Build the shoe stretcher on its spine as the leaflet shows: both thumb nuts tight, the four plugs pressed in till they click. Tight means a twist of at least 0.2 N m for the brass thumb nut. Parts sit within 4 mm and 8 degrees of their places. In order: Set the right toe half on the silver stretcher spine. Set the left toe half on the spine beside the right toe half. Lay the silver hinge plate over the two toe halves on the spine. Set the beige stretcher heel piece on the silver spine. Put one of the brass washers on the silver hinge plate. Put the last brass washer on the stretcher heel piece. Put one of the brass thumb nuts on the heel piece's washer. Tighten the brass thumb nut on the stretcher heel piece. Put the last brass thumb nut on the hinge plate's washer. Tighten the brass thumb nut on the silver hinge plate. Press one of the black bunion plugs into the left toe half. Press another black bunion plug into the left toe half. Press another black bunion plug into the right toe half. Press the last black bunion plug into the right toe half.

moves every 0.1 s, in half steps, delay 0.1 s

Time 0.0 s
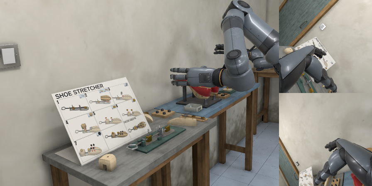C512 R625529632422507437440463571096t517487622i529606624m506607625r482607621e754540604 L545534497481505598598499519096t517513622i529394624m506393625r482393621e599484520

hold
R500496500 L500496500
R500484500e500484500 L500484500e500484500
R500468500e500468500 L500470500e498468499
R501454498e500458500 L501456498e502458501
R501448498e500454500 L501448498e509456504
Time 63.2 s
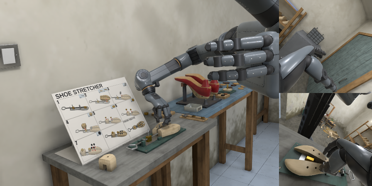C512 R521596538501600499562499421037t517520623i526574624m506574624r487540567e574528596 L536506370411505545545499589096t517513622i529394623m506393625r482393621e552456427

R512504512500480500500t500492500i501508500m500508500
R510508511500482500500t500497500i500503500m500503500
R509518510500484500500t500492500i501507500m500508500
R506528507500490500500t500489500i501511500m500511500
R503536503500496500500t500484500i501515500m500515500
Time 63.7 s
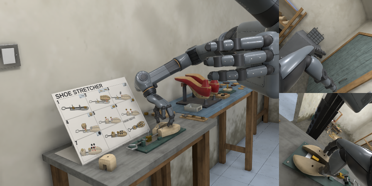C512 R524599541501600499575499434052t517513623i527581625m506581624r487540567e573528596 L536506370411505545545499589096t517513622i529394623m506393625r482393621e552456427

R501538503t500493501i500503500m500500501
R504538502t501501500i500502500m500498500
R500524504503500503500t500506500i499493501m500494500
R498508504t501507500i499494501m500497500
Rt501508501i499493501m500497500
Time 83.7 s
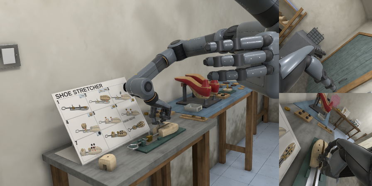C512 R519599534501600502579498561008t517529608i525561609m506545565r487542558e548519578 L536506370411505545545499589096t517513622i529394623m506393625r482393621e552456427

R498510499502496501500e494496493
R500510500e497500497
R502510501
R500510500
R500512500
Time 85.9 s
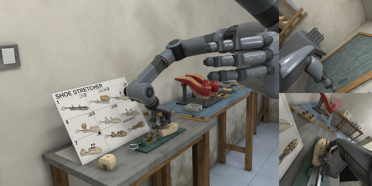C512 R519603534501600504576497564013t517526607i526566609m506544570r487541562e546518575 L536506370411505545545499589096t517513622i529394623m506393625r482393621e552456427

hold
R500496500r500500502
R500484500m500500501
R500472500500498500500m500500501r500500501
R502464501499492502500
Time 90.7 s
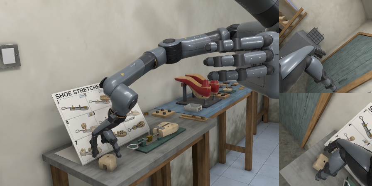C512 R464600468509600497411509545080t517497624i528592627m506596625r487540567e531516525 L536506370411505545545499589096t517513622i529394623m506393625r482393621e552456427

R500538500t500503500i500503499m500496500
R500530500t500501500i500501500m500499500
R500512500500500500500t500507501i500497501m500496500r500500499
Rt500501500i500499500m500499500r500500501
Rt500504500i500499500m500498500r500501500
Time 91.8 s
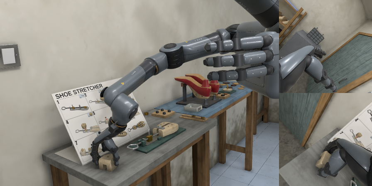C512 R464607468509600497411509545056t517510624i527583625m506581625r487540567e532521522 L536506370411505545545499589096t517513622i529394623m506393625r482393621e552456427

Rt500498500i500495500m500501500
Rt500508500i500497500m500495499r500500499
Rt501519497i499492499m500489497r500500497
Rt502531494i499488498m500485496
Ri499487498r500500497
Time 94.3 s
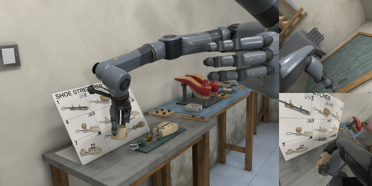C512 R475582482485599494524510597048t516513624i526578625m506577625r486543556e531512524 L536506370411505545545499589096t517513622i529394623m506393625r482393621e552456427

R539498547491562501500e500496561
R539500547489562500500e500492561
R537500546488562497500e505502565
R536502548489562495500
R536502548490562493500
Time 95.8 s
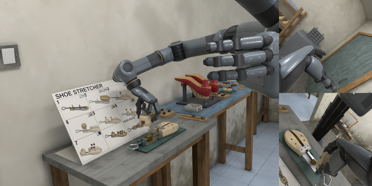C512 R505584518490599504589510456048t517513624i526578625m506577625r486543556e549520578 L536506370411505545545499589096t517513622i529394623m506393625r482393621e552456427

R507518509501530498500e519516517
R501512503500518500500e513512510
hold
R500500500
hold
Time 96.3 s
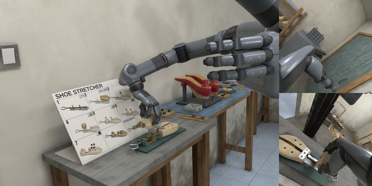C512 R506588521493600506576509435048t517513624i526578625m506577625r486543556e554523583 L536506370411505545545499589096t517513622i529394623m506393625r482393621e552456427

hold
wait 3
R500502500499498497500
R503506499495496496500
R503510499493494495500
R500510500
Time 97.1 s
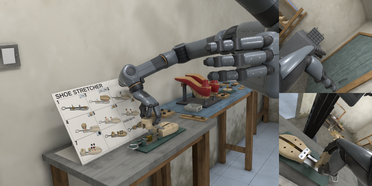C512 R507589521495600503577506437048t517513624i526578625m506577625r486543556e553523583 L536506370411505545545499589096t517513622i529394623m506393625r482393621e552456427

R500510500
R500510500
R500510500
R502510501
R502510501
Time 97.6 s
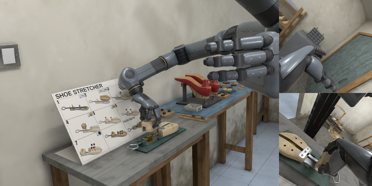C512 R507592521496600502578505438048t517513624i526578625m506577625r486543556e553525582 L536506370411505545545499589096t517513622i529394623m506393625r482393621e551456427

R500510500
R500510500
R501512498
R500510500
R500510500
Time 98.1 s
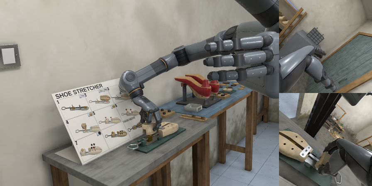C512 R507595521496600502578505438048t517513624i526578625m506577625r486543556e553526581 L536506370411505545545499589096t517513622i529394623m506393625r482393621e551456427

R500510500
R500510500
R500510500
R500512500
R500510500
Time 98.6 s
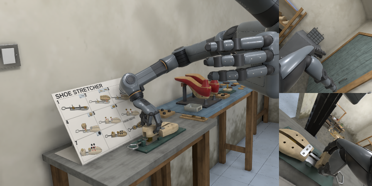C512 R507598521496600502578505438048t517513624i526578625m506577625r486543556e553528581 L536506370411505545545499589096t517513622i529394623m506393625r482393621e551456427

R499510502
R499510502
R500510500
R500512500
R500512500t502530494
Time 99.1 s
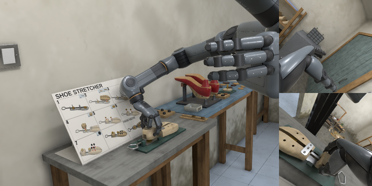C512 R507601521496600502578505438048t517513624i526578625m506577625r486543556e553529580 L536506370411505545545499589096t517513622i529394623m506393625r482393621e552456427

R499510502
R499510502
R500510500
R500512500
R500508500
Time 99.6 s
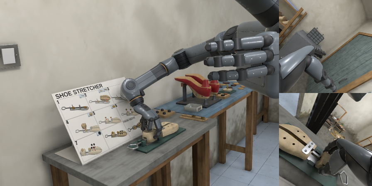C512 R507604521496600502578505438048t517513624i526578625m506577625r486543556e553530580 L536506370411505545545499589096t517513622i529394623m506393625r482393621e552456427

R500504500
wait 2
Rt502523496i499489498m500488497
R499502502t501508499i500496499m500496499
R499500502t500499500i500501500m500501500
R500498500t500499500i500501500m500501500
R500484500t500498500i500502500m500501500
R500466500t500498500i500502500m500502500
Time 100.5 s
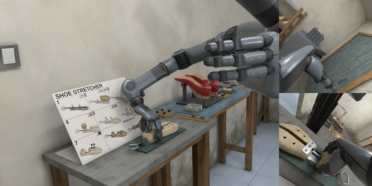C512 R507604521496600502578505438052t516511624i527580625m506579625r486543556e553530579 L536506370411505545545499589096t517513622i529394623m506393625r482393621e552456427

R500450500t500495500i501505500m500507500r500499502
R502442501501502503500t500494500i501508500m500509499r500499505
R507452505500502504500i501506500r500499505
R513468514500504504500t501498500m500503500r500499505
R535480539501506507500r500499505
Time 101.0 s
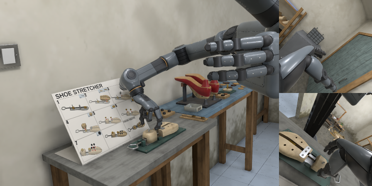C512 R507592521494600503577507437066t516505624i527587625m506588624r487542560e554525583 L536506370411505545545499589096t517513622i529394623m506393625r482393621e552456427

R557486564502508510500t500501500r500499505
R574492582502508512500r500499504
R579496589501510513500
R581502589502510512500
R581504589501508507500
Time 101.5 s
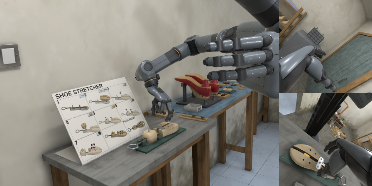C512 R523589538483598505571516431066t517505624i527588625m506588625r487540567e575513599 L536506370411505545545499589096t517513622i529394623m506393625r482393621e552456426

R579506590499508502500
R577506590498510499500
R577510590497510497500
R578514592495508491500
R576516591495508487500
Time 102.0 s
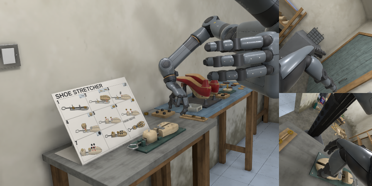C512 R545590563481598506564517425066t516505624i527588625m506588625r487540567e600491603 L536506370411505545545499589096t517513622i529394623m506393625r482393621e551456426

R574518591496510485500
R573522588494510484500
R568526579494508484500
R549532558497508486500
R527534533498506488500
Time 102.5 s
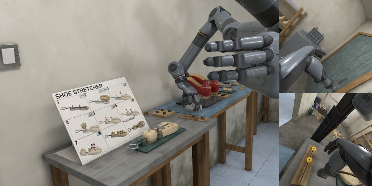C512 R565596586495600501559504419066t516506624i527588625m506588625r487540567e606482600 L536506370411505545545499589096t517513622i529394623m506393625r482393621e552456426

R510524513
hold
hold
R501498498
hold
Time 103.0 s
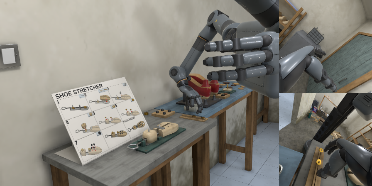C512 R569600591500600500557500418066t516506624i527588625m506588625r487540567e604486601 L536506370411505545545499589096t517513622i529394623m506393625r482393621e551456427

hold
hold
R500500500t500499500i500501500m500499499
Rt500496501i500506501m500488496
Rt500489500i501512501m500466480
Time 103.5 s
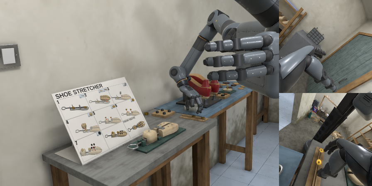C512 R569600591500600500557500418066t516505624i527588625m506588625r487540567e605486601 L536506370411505545545499589096t517513622i529394623m506393625r482393621e552456427

Rt500485499i501515499m500460463
Rt501486498i501511498m500470460
hold
hold
Rm500499494
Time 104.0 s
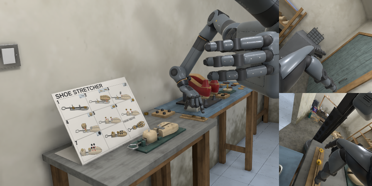C512 R569600591500600500557500418070t517488622i529605624m506545582r487540567e605486601 L536506370411505545545499589096t517513622i529394623m506393625r482393621e551456427

Rm500500495
R500504500t500505501i499490501
R500508500497500501500t500511501i499485501
R500512500t500510501i499486499
R500514500497500501500t499511500i499488492
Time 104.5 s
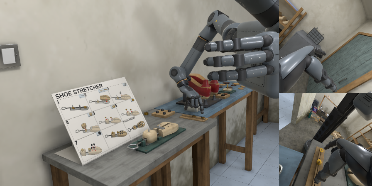C512 R569601591500600499557500418061t517492623i528596625m506544575r487540567e604486602 L536506370411505545545499589096t517513622i529394623m506393625r482393621e551456427

R500514500t499510495i499488485
R500514500t500513488i499489486
R501514498t500513485i499490491
R501514498t500511488i499490497
R500510500t500510494i499496499
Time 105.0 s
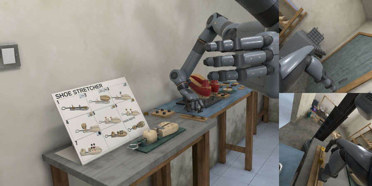C512 R569605591499600498557499418032t517512613i527576609m506544575r487540567e603490603 L536506370411505545545499589096t517513622i529394623m506393625r482393621e551456427

Rt500507499i500498500
Rt501503499i500495499m500500499r500500499
R500500500t500499500i500498500m500499500r500499500
Rt500502500i500497501r500500501
Rt500503500i500499501r500500501
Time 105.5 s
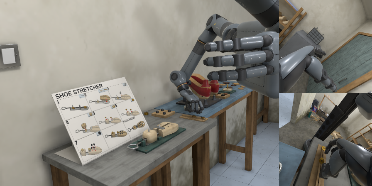C512 R569606591499600498557499418019t517521607i526568608m506544575r487540566e603491603 L536506370411505545545499589096t517513622i529394623m506393625r482393621e551456427

Rt500504500
Rt500502499i500497499m500501500r500500499
Rt500506498i499493497m500500498r500500497
R500502500t500499500i500499500m500501500r500500499
R500512500t500501501i500502501r500500501
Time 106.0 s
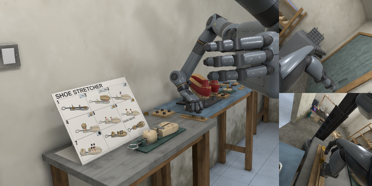C512 R569607591499600498557499418013t517525607i526565608m506544575r487540566e603491603 L536506370411505545545499589096t517513622i529394623m506393625r482393621e551456427

R500522500t500499501m500500501
R500522500r500500501
R500516500
R500508500
hold
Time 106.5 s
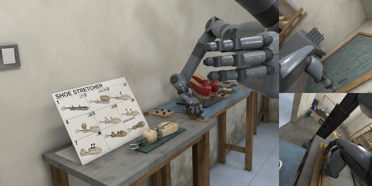C512 R569611591499600498557499418013t517526608i526567609m506544575r487540567e602494604 L536506370411505545545499589096t517513622i529394623m506393625r482393621e551456427

hold
Ri500501500
hold
hold
Ri500501501
hold
hold
R500502500
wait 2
Rt500502500i500498500
Rt500505500i500496500
Ri500495500
Ri500496500
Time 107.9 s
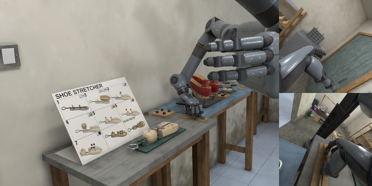C512 R569611591499600498557499418009t517528607i526564608m506544575r487540567e602494604 L536506370411505545545499589096t517513622i529394623m506393625r482393621e552456427

Ri500496500
R500502500t500498500i500500501
Rt500499499i500498499m500500499r500500499
Rt501501499i500497499m500500497r500500497
Rt501503499i500496498
R500502500i500497499m500500497r500500497
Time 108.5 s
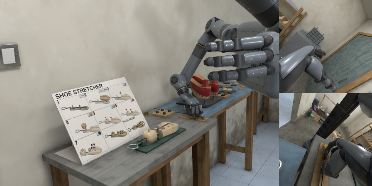C512 R569611591499600498557499418007t517529607i525561608m506544574r487540566e602495604 L536506370411505545545499589096t517513622i529394623m506393625r482393621e551456427

Ri500496499m500500497r500500497
R500500500m500500497r500500497
R500492500t500503499m500500497r500500497
R500478500m500500497r500500497
R502448501501506503500
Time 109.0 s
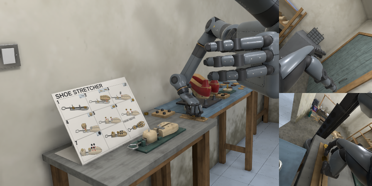C512 R569611591499600498557499418007t517529607i525561609m506544569r487540561e602494604 L536506370411505545545499589096t517513622i529394623m506393625r482393621e551456427

R498426495502512505500m500500497r500501498
R476424470505522509500
R451438442504530511500
R435460424503532512500
R424482417502530512500
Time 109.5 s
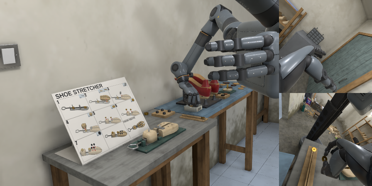C512 R564594584493600502543505410007t517529607i525561609m506544566r487541558e607479598 L536506370411505545545499589096t517513622i529394623m506393625r482393621e552456427

R420492413499528508500
R419494411497528507500
R421498411496528505500
R419500409496528500500
R417504410493528495500t502504499i500496498m500501500r500501500
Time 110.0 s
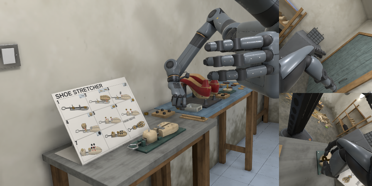C512 R542591561487599506517508402006t517530607i525560609m506544565r487541558e603486601 L536506370411505545545499589096t517513622i529394623m506393625r482393621e551456427

R418506412492528492500
R421512416491530490500
R427516423491528490500
R448524443493524491500
R471530466496518494500e464534489
